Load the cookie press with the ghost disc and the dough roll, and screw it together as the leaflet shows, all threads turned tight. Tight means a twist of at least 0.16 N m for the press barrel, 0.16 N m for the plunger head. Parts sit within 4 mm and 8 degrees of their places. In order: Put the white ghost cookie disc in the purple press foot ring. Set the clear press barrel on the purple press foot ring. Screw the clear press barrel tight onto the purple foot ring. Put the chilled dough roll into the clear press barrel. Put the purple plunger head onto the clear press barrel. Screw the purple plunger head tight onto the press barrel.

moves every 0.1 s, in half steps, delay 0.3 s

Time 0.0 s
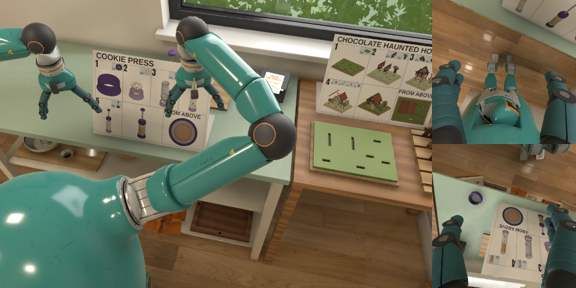C551 R490665417499600500401499487126t500425646i512574647m488574647e532621356 L401673420499600500599501513126t500575645i512426647m488426647e329627405

hold
R500490497e493482488 L500490497e502502503
R501472494503500500500e481450472 L500470497503500500500e505498504
R501454494e472422461 L499452496e508486497
R499448496503500500500e469412466 L499448496503500500500e510478490
R500458500e468414474 L502458499e509478486
R499476506e465422484 L501478504497500500500e506488485
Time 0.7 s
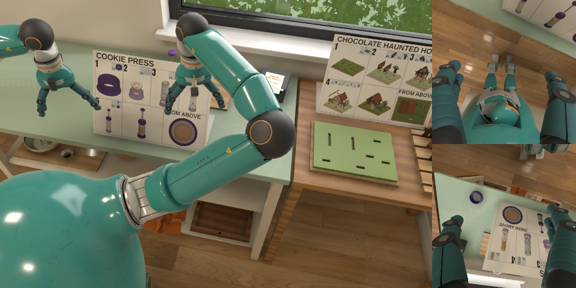C551 R490660416499600501401499487126t500425646i512574647m488574647e530616354 L401668420499600501599501513126t500575645i512426647m488426647e330627405

R497498510497500500500e466448498 L499502508e505510496
R499508508497500500500e479478506 L499512508497500500500
R501506504497500500500
hold
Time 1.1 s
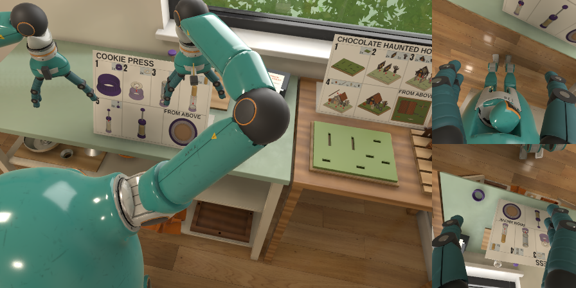C551 R490652416499600502401499487126t500425646i512574647m488574647e522598347 L401661419499600501599501514126t500575645i512426647m488426647e332623402

hold
hold
B501500496
B503499489
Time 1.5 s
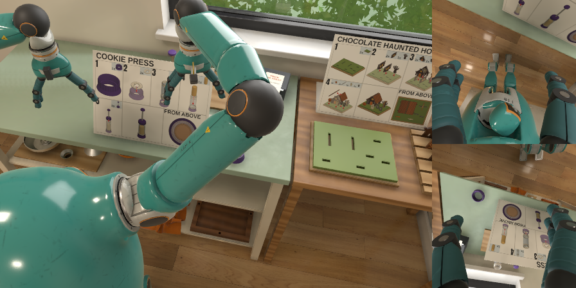C551 R490653417500600500401500487126t500425646i512574647m488574647e520595348 L401662420499600500599501513126t500575645i512426647m488426647e332625403

L500498500 B505497481
B507496473
B509495465
B511494457
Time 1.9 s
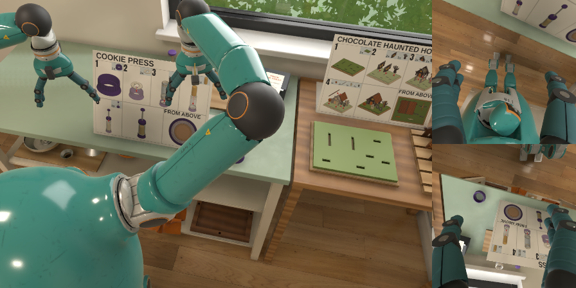C551 R492653416500600500401500489126t500425646i512574647m488574647e520595347 L403662421500600500599500511126t500575645i512426647m488426647e333625405

B513494450
B514493443
B516491438
B517490433
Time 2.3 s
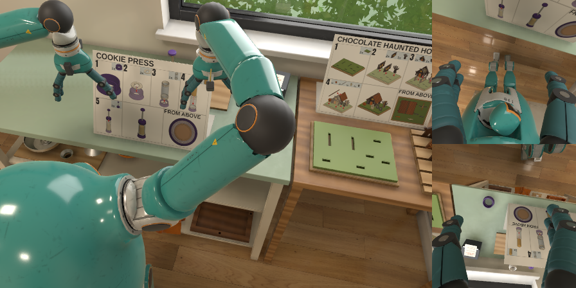C551 R503653410500600500400500500126t500425646i512574647m488574647e523595340 L416662425499600500600501500126t500575645i512426647m488426647e343625416

B518490428
B519490423
B520489420
B521488419
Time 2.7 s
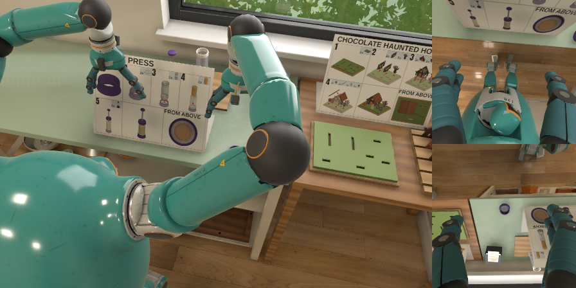C551 R520653399499600500402499519126t500425646i512574647m488574647e527595326 L438662430499600500598501481126t500575645i512426647m488426647e363625434

B521488417
B521488417
B521488417
R498500499 B520489418
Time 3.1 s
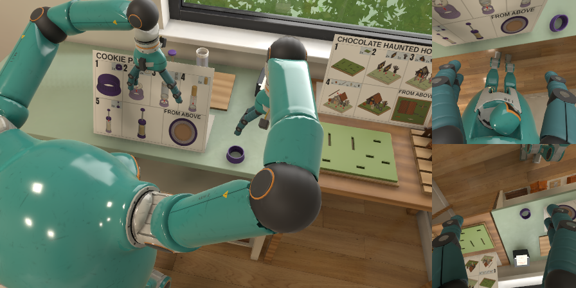C551 R538653380500600500409499542126t500425646i512574647m488574647e527595308 L466662430499600500591501458126t500575645i512426647m488426647e394625451

B520489419
B519489422
B519490427
B517490431
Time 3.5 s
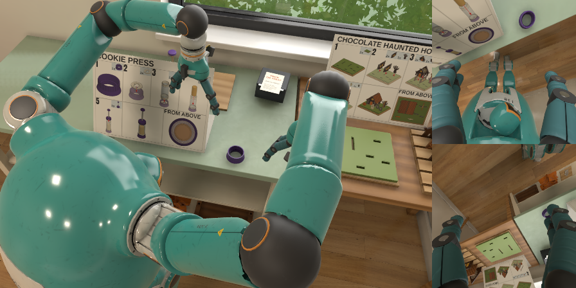C551 R552653356500600501423499563126t500425646i512574647m488574647e523595289 L494662422499600500578501437126t500575645i512426647m488426647e429625460

B516491436
B515492441
B513493448
B511494455
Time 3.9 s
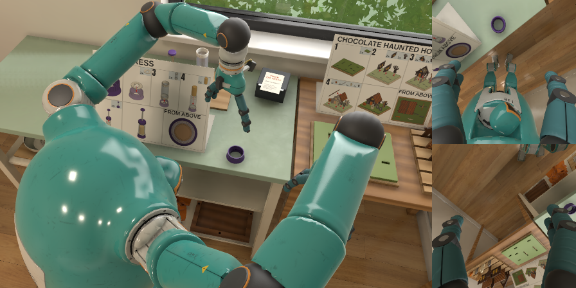C551 R558653333500600501438499579126t500425646i512574647m488574647e516595273 L516662410499600500562501422126t500575645i512426647m488426647e462625461

B510495462
B508496470
B506498478
B503499487
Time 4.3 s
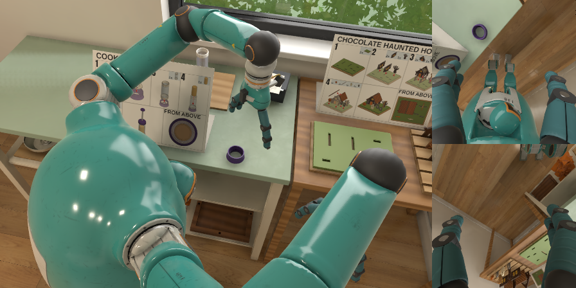C551 R560653316500600501451499587126t500425646i512574647m488574647e508595263 L530662399499600501550501413126t500575645i512426647m488426647e486625457

B501499494
hold
hold
hold
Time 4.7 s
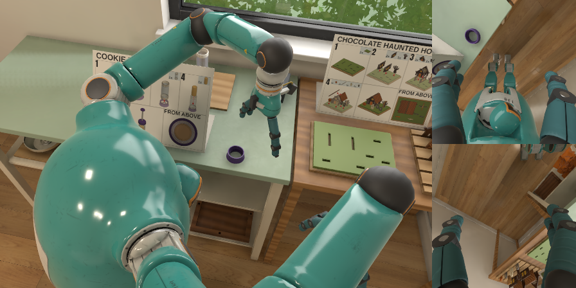C551 R560653310500600500456499590126t500425646i512574647m488574647e505595260 L534662395499600501545501411126t500575645i512426647m488426647e496625455

hold
hold
hold
hold
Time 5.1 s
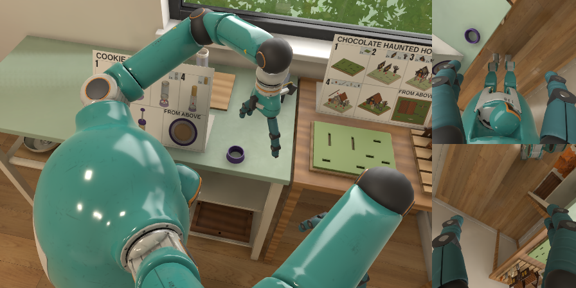C551 R560653310500600500456500590126t500425646i512574647m488574647e504595259 L534662394500600500545501410126t500575645i512426647m488426647e496625455

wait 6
L499502528500488500500t500492500i500508500m500509500e477484520
L497504560501476497500t500488500i500512500m500512500e453466541
L496504588501464497500t500489500i500511500m500511500e438468555
L495508605501456497500t500491499i500511499m500511499e438490561
L495506616501452497500t500493500i500511500m500511500e436502561
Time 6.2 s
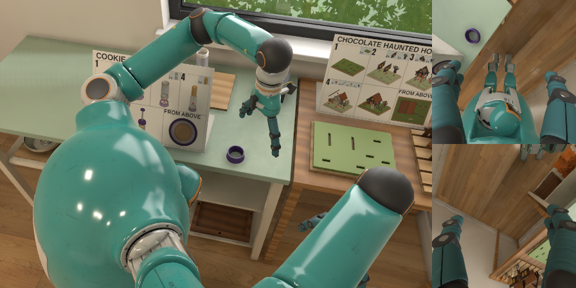C551 R560653310500600500456499590126t500425646i512574647m488574647e504595259 L534662396500600501548501412126t500573646i512428647m488428647e494624456

L495510622502450499500t500494500i500511500m500511500
L496506626504448499500t500494500i500512500m500512500
L496508626504446499500t500493500i500512500m500512500
L496508626504448499500t500493500i500512500m500512500
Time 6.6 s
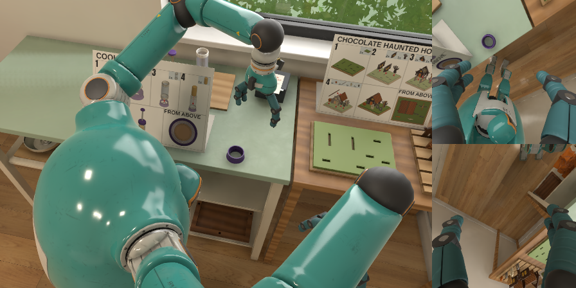C551 R560653310500600500456499590126t500425646i512574647m488574647e504595259 L533664418501600502572500431099t500560646i512443647m488444647e481620469

L498508625504448499500t500492500i500512500m500512500
L497508623504448499500t500491500i500512500m500512500
L495508624504448499500t500491500i500512500m500512500
L495508622504448499500t500491500i500512500m500512500e469504515
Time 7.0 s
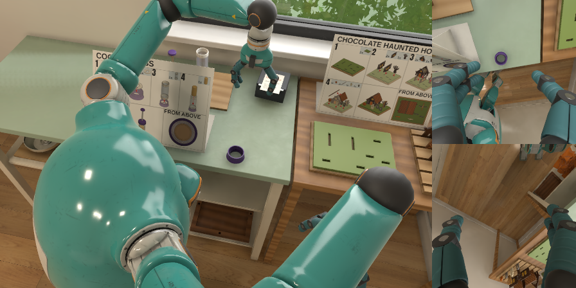C551 R560653310500600501456499590126t500425646i512574647m488574647e504595259 L532665445501600504593501463077t500552646i512457647m488458647e468623479

L491510619504448501500t500490500i500512500m500512500e476502510
L479516608504448501500t500488500i500512500m500512500
L464524594504448501500t500488500i500505500m500505500
L445534574504448501500t500487500i500505500m500505500
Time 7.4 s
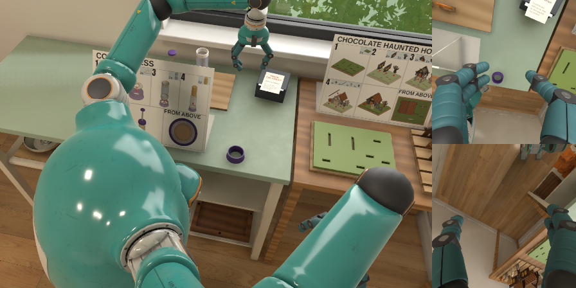C551 R560653310500600500456499590126t500425646i512574647m488574647e504595259 L531667472499600507600500502053t500542646i512471647m488471647e460625484

L428542556505448503500t500487500
L411550536505450503500t500497499i500505499m500505499
L399556521503450501500t500490496i500510497m500510497
L392560511503452501500t500497499i500502499m500502499
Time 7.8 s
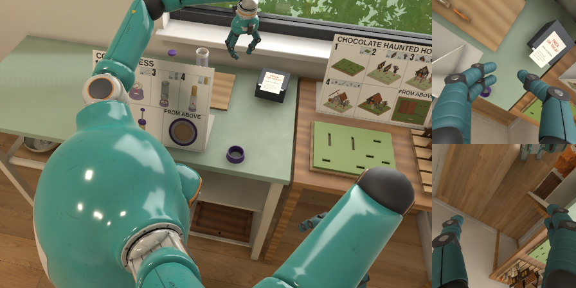C551 R560653310500600500456499590126t500425646i512574647m488574647e504595259 L524672493496600509592501540030t500528646i512481647m488481647e453627487

L390560505501454504500t500490497i500505498m500504498
L389560503501454504500t500501502i500495502m500495502
L392560505501454504500t500501502
L398556505501456504500
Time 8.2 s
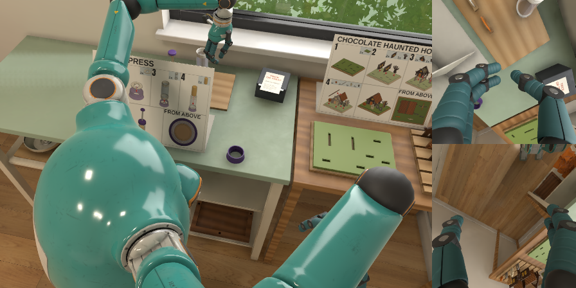C551 R560653310500600501456499590126t500425646i512574647m488574647e504595259 L503684499491599509571500571012t500518644i512488645m488488645e433630491

L406552504501460502500i500498500m500498500
L419544504499466503500
L432538504499472503500
L444530502499476503500
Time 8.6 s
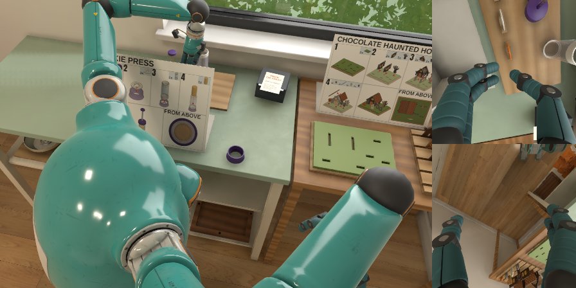C551 R560653310500600501456499590126t500425646i512574647m488574647e504595259 L479697500486599507543500590016t500518645i512484647m488484647e413632488

L456524502501482502500
L477512501
L492504501500496500500
hold
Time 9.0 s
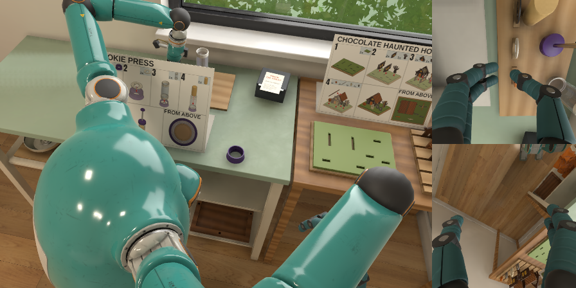C551 R560653310500600500456499590126t500425646i512574647m488574647e504595259 L464705500483599503522500598017t500518646i512483646m488483646e401631484

hold
hold
R502502499
R504506501504498499500
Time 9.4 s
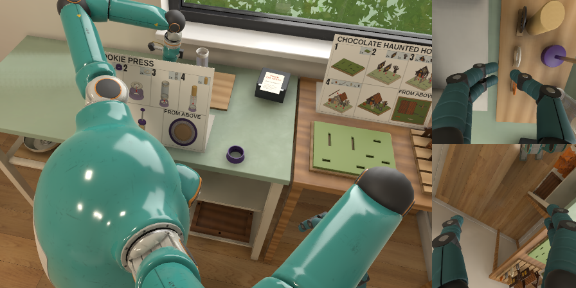C551 R560653310500600500456500590126t500425646i512574647m488574647e504595259 L460707500483599503517500599017t500518646i512483646m488483646e399630483

R509510503506496500500
R512512504508494499500
R515516506510494499500
R517520507515492499500
R522526508516492499500
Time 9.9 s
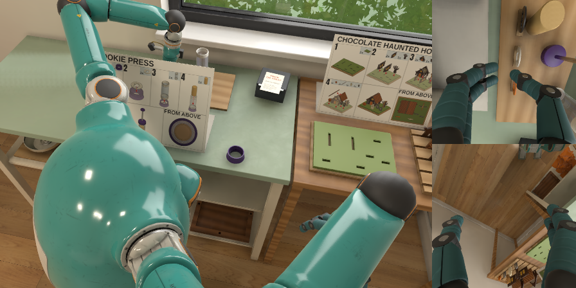C551 R561655310500600503454497589126t500425646i512574647m488574647e505596258 L460707500483599503517500598017t500518646i512483646m488483646e399631483

R524530509518490498500
R525532513518488498500
R527536516520488497500
R530540521524486496500
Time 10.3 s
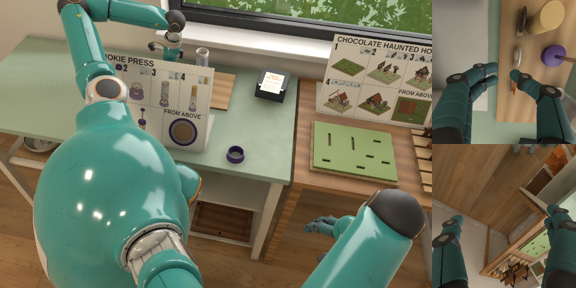C551 R565660312500599514449488585126t500425646i512574647m488574647e509601254 L460707500483599503517500598017t500518646i512483646m488483646e399631483

R530544526526486496500
R529546530527486493500e537566471
R527548537529484492500
R527550544531484492500
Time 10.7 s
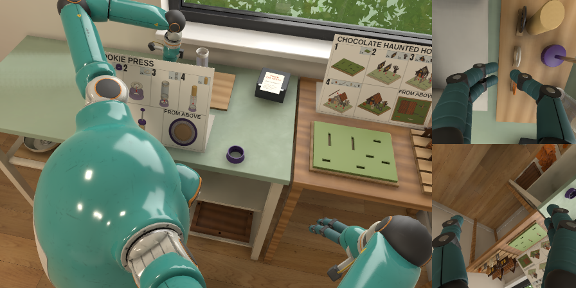C551 R571667317500595531440476576126t500425646i512574647m488574647e515610249 L460707500483599503517500598017t500518646i512483646m488483646e399631483

R527554548532486494500
R523552556533484491500e539586489
R519552563535484490500e537584496
R515550571536486488500e534590499
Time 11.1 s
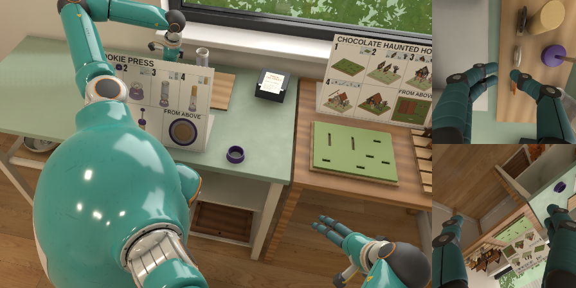C551 R577678326500586550431464562126t500425646i512574647m488574647e523625243 L460707500483599503517500598017t500518646i512483646m488483646e399630483

R510548579536486488500e534596508
R503550583536486488500e532598514
R499542591537486485500e529600522
R492534596539486483500e525604530
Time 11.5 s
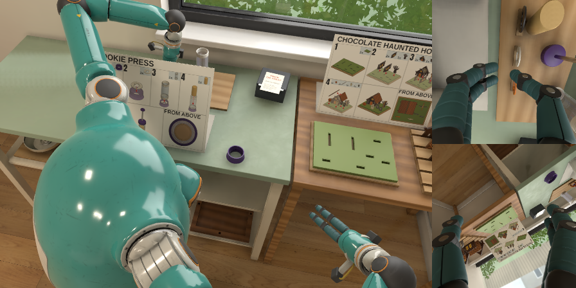C551 R580688341499570571422455543126t500425646i512574647m488574647e531645242 L461706500483599503517500598017t500518646i512483646m488483646e399630483

R487528599536482475500e524602540
R481524601531478466500
R480512604528470452500
R476508605523464437500
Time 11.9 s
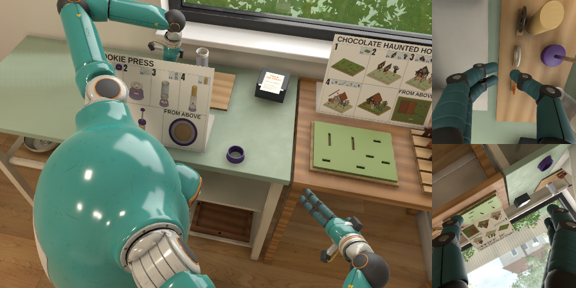C551 R579696361497548587413456521126t500425646i512574647m488574647e538667247 L460707500483599503517500598017t500518646i512483646m488483646e399630483

R475504601518460427500
R475498595512460422500
R476498586509460419500e526538584
R478496579508460417500e522532585
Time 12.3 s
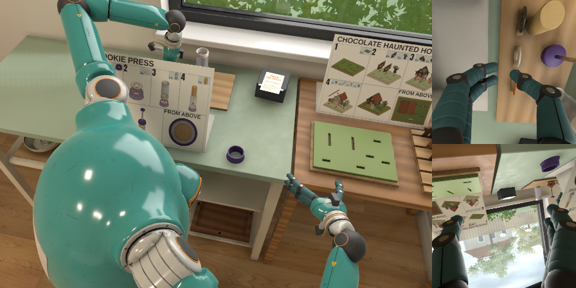C551 R574697384490533594401492493126t500425646i512574647m488574647e544687261 L461707500483599503517500598017t500518646i512483646m488483646e399630483

R477496577507458420500e522522585
R475492576505458420500e520510586
R474494574505460420500e518504585
R473492570506460422500e515498582
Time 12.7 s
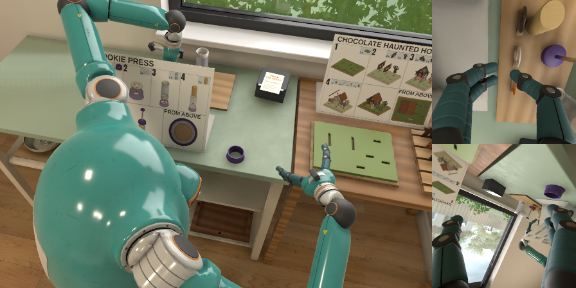C551 R569697402483534592420550466126t500425646i512574647m488574647e550696279 L461707500483599503517500598017t500518646i512483646m488483646e399631483

R472494566503458427500e511496583
R469488565504458429500e508492582
R469488563504460431500e505490578
R467490560503460434500e502488575
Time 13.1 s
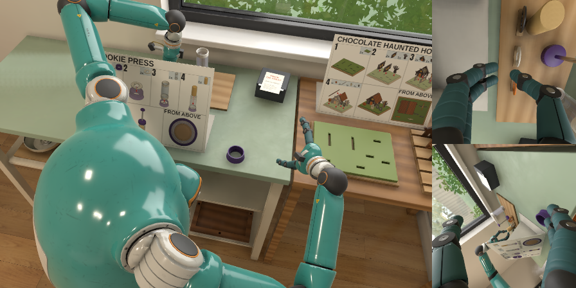C551 R563696418478543588474584452126t500425646i512574647m488574647e554697297 L460707500483599503517500598017t500518646i512483646m488483646e399630483

R467490558504460435500e499486572
R467488553503462440500e496484569
R468488549502464444500e494482563
R468488544501466447500e493482559
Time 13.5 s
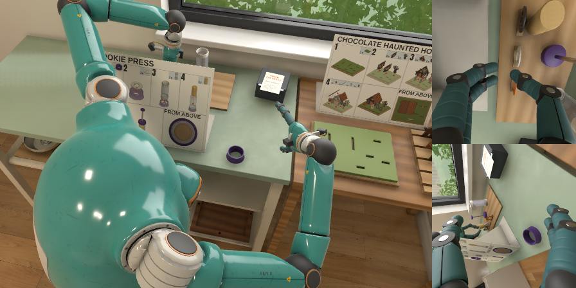C551 R556693431476553582533584456126t500425646i512574647m488574647e555695315 L461707500483599503517500598017t500518646i512483646m488483646e399631483

R469490540501466451500e489482556
R470490535500468456500e490482552
R473488532501472460500e490482546
R474492530500474462500e489486542
